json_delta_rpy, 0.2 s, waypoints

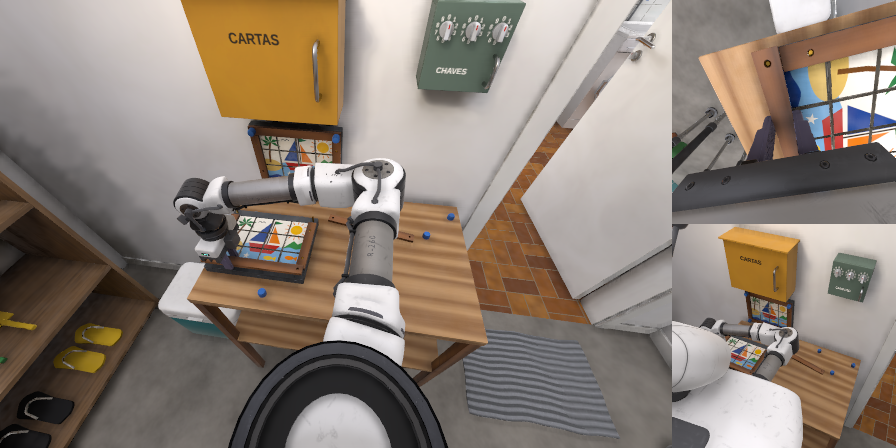R 613 289 56, -1 0 -100, 99 -13 -1, 25. Base. Camera 247 1 634, 65 1 -76, 2 -100 0

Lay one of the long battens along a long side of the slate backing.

{"arm": {"position": {"x": 0.0, "y": 0.0, "z": -8.0}, "rotation": {"roll": 0.0, "pitch": -0.1, "yaw": 0.0}, "grip": 0.00}}
